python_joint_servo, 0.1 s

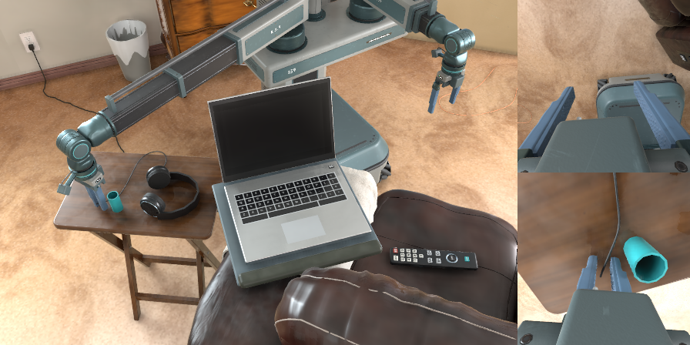R joints 72 202 202 0 -90 169, 299 -936 627, 0 0 -100, 87 49 0, 17. L joints 0 2 23 0 -90 0, 475 172 628, 0 0 -100, 0 -100 0, 80. Torso joints 377. Camera 1334 -925 1734, -61 29 -74, 48 88 -5
right.servo_j([1.257, 0.202, 0.202, 0.000, -1.574, 2.946])
right.gripper.move(0.017)
left.servo_j([0.006, 0.002, 0.023, -0.001, -1.572, -0.006])
left.gripper.move(0.080)
torso.move(0.377)

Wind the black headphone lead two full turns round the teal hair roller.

right.gripper.move(0.000)
